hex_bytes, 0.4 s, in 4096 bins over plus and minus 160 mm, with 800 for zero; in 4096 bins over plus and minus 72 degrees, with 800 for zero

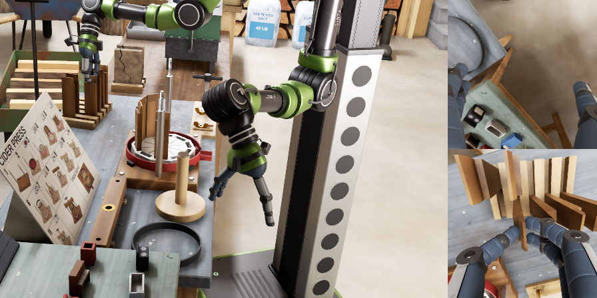R -391 737 1956, 1 100 8, 16 -8 98, 5, tips 0 -11 146, 12 11 146, -12 11 147. L 97 694 1129, 0 100 0, 77 0 -64, 126, tips 0 75 145, 12 -74 147, -12 -74 147. Base. Camera 905, 4 44 90, 100 -8 0

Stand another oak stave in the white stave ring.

7F780A752800800800FFF8008C978780076E7BA80076A7B1800800800800800800000800800800800800800800800800800800800
